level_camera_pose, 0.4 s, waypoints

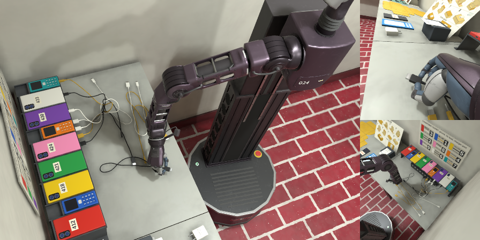R 119 1415 650, 40 91 -14, -28 -2 -96, 5, tips 14 26 90, 15 51 92, 6 37 55, -8 33 50, -18 33 45. Base. Camera 1450, 11 84 53, 99 -12 0
R530854412540591486472498404005t500500500i500500500m500500500r500500500l500500500 B500500500

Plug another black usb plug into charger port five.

R530845412540591489473500404000t501508497i502493496m500501498r500501499l500501499
